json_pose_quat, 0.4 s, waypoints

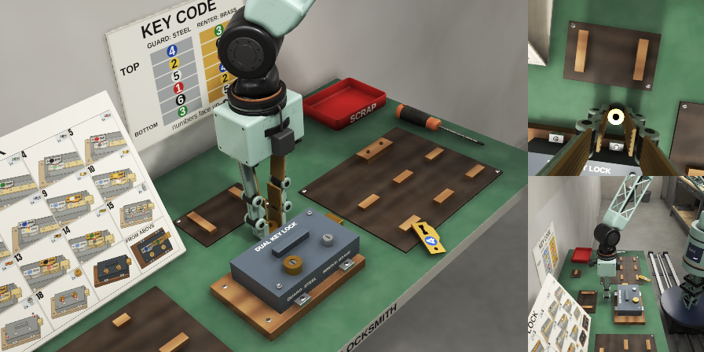R 895 67 24, 0 0 -100, -52 -86 0, 27. Base. Camera 619 887 750, 26 -77 -59, -96 -26 -8
{"arm": {"position": [0.895, 0.067, 0.024], "rotation": [0.000, -0.963, 0.268, 0.000], "gripper": 0.027}, "base": [0.000, 0.000, 0.000]}

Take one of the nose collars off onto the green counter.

{"arm": {"position": [0.895, 0.068, 0.026], "rotation": [0.001, -0.963, 0.269, 0.001], "gripper": 0.042}}
